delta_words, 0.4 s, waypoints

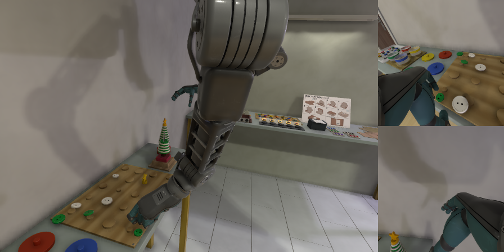R -29 214 1154, -44 79 -42, -86 -24 45, 96, tips 15 -12 123, 21 106 124, 4 106 125, -13 107 122. L -89 438 476, -17 93 32, 83 -4 55, 30, tips 16 -16 107, 16 -78 108, 6 -43 74, -10 -40 66. Base. Camera 479, 2 30 95, 100 -7 0

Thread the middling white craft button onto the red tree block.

R right 0 L right 8 down 5 away 11 tipnear 2 ccw 14 tipright 4 open 1t500500500i500500500m500500500r500500500 B500500500
